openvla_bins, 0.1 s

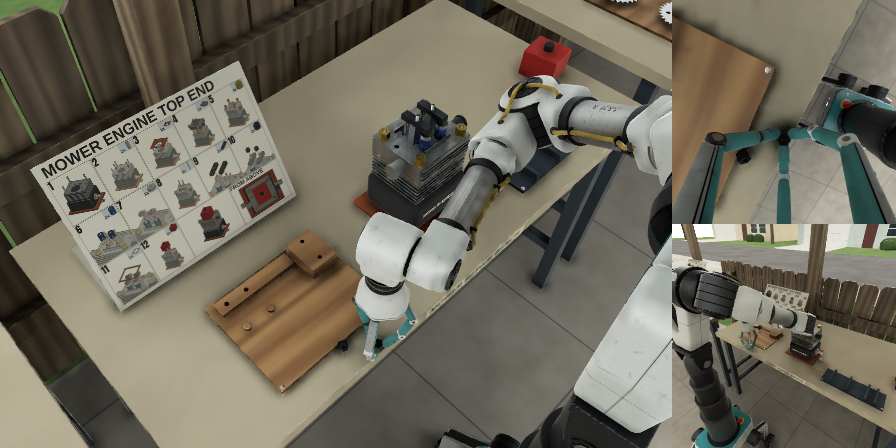R 74 210 1123, 0 62 79, 62 61 -49, 13, tips 0 -13 199, 11 7 199, -11 6 199. Base. Camera 1024, 0 -62 -79

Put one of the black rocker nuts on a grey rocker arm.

128 128 128 128 128 128 0 128 129 128 127 127 127 130 127 127 128 128 128
